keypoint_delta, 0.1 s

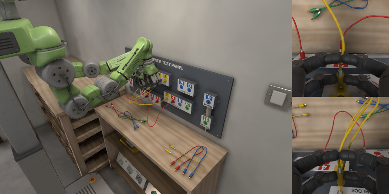R 19 497 953, 17 98 -3, -62 13 78, 0, tips 18 -8 130, 18 5 131, -18 11 129, -18 -12 129. L -56 593 1125, 5 100 4, -63 0 77, 0, tips 18 7 131, 18 -5 130, -18 -11 130, -18 12 130. Base. Camera 805, -3 51 86, 100 6 0

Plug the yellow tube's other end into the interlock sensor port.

R500500500501501500501501500t500510493i500485489m500486492r500514492 L502501502500499502500500502t500490493i500517489m500514492r500486492 B500500500
